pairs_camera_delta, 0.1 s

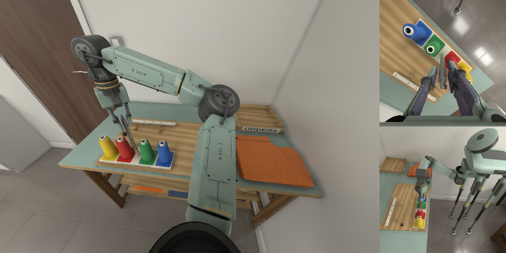R -253 -11 492, 0 77 64, -82 37 -44, 24. Base. Camera 1311, 0 -77 -64

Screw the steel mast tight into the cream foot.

position x=+0 y=+0 z=+0 rotation rx=+0.3 ry=-0.2 rz=-0.1 | base forward=+0 left=+0 turn_left=+0.0
